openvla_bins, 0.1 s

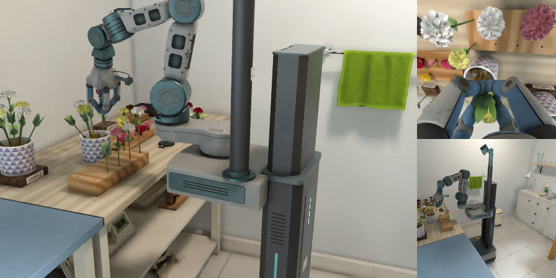R -357 -104 1501, -12 83 55, -92 11 -37, 0, tips 0 -7 157, 7 0 157, 0 9 157, -9 0 157. Base. Camera 1385, 1 -95 -31

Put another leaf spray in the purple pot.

127 129 129 128 128 128 0 128 128 128 128 128 128 128 128 128 128 128 128 128 128 128
